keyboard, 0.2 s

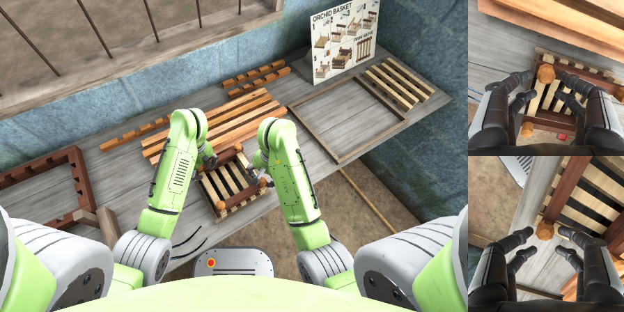R 103 690 288, 0 100 0, -85 1 52, 38, tips 18 -27 147, 18 27 147, -18 24 146, -18 -24 146. L -111 689 316, 0 100 0, 69 0 72, 38, tips 18 27 147, 18 -27 147, -18 -23 146, -18 23 146. Base. Head 0 62. Camera 1601, 0 88 47, 100 0 0

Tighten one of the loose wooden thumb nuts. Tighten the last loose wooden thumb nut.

R> a7 w2 q24 ring 0 -1 1 L> d3 w6 q24
